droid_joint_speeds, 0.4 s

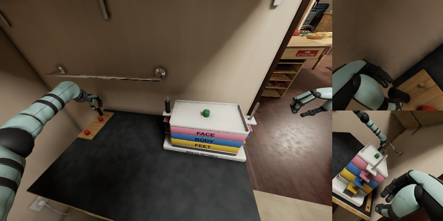R joints 73 64 -24 59 155 -109 -29, 623 -316 197, 5 34 -94, 21 91 35, 14, tips 13 26 105, 18 53 105, 3 53 105. L joints 71 71 -46 42 101 -61 11, 679 569 64, 0 0 -100, -99 -17 0, 33, tips 13 -17 104, 18 -62 105, 4 -62 105. Torso joints 131. Base. Head 14 24. Camera 234 22 485, 73 22 -64, 23 -97 -7

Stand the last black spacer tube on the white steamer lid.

[0.00, 0.00, 0.00, 0.00, 0.00, 0.00, 0.00, 0.82, 0.000, 0.000, 0.000, 0.000, 0.000, 0.000, 0.000, 0.000, 0.000, -0.05, -0.02, 0.01, -0.01, -0.01, 0.06, -0.03, 0.59, 0.000, 0.000, 0.000, 0.000, 0.000, 0.000, 0.000, 0.000, 0.000, 0.000, 0.000, 0.000, 0.000, 0.00, 0.00]
